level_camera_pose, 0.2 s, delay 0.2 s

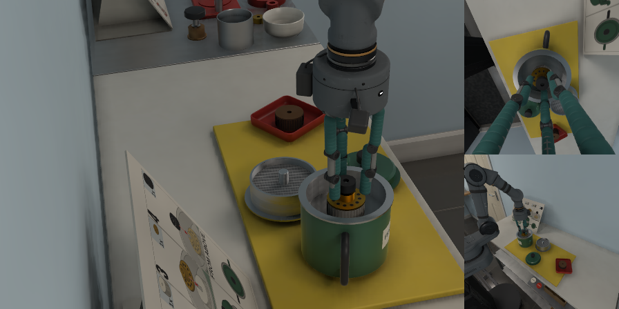R 125 671 904, -1 100 1, -75 0 -67, 37. Base. Camera 815, -3 56 83, 100 6 0
R531668476499600501425500433037 B500500500

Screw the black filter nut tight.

R531668476500600500499500400037
